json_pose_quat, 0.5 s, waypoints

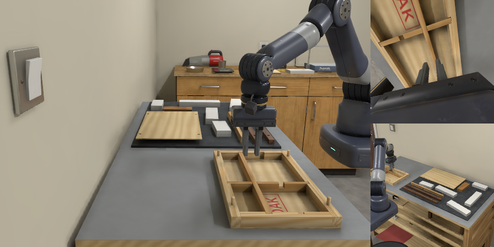R 515 352 84, 0 0 -100, 100 2 0, 20. Base. Camera 694 1246 409, 0 -96 -27, -100 0 1
{"arm": {"position": [0.515, 0.352, 0.084], "rotation": [0.002, -0.701, -0.713, 0.000], "gripper": 0.020}, "base": [0.000, 0.000, 0.000]}

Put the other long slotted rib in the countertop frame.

{"arm": {"position": [0.505, 0.157, 0.086], "rotation": [0.002, -0.701, -0.713, 0.002]}}
